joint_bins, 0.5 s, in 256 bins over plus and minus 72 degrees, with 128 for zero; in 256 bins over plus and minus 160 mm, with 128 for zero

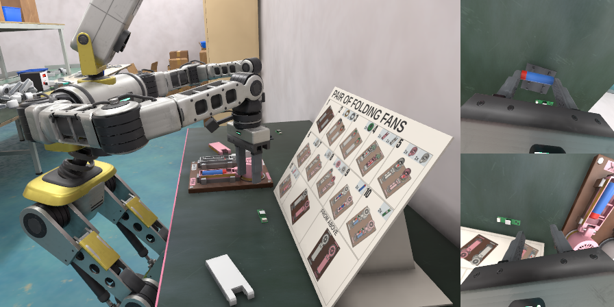R joints 93 24 -85 81 -88 97 9, 498 -91 826, 0 0 -100, -75 66 1, 52. L joints 96 83 -89 105 92 -97 -132, 381 427 815, 1 0 -100, -43 90 0, 64. Torso joints 229. Base. Camera 707 -847 1155, -30 89 -33, 95 30 -5

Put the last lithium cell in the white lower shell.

127 130 129 122 127 129 46 120 128 120 133 153 134 125 201 134 128 128 128 128
